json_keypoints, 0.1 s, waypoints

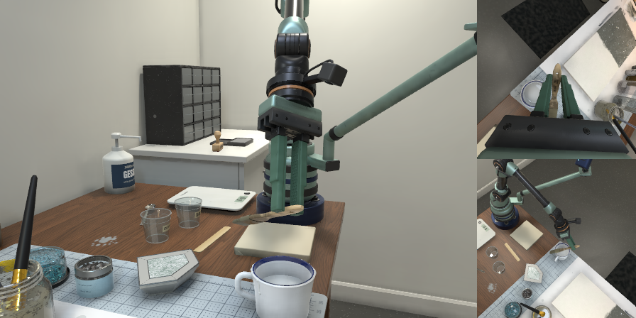R 285 411 194, 30 43 -85, 95 -7 30, 17. Camera 549 801 350, -44 -88 -21, -89 45 0
{"arm": {"points": [249.6, 359.3, 296.3, 267.8, 412.2, 188.6, 303.0, 409.4, 199.5]}}

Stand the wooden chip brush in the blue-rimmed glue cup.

{"arm": {"points": [245.8, 371.7, 293.7, 270.6, 433.4, 192.6, 299.5, 427.1, 200.5]}}
